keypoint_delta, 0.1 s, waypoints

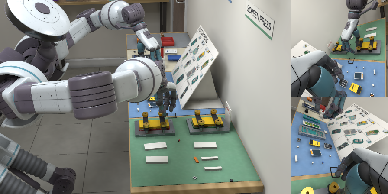R 68 775 1416, 3 100 4, 56 -5 82, 28, tips 12 34 152, 34 83 155, 9 83 154. L 1 676 1657, -1 100 0, -73 -1 68, 30, tips 22 -33 153, 34 -83 155, 9 -83 154. Camera 838, -1 45 89, 100 2 0

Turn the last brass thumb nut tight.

R486500511496501495503501506t509493502i500500500m500501500 L499500501498500503505500497t500500500i500499500m500500500
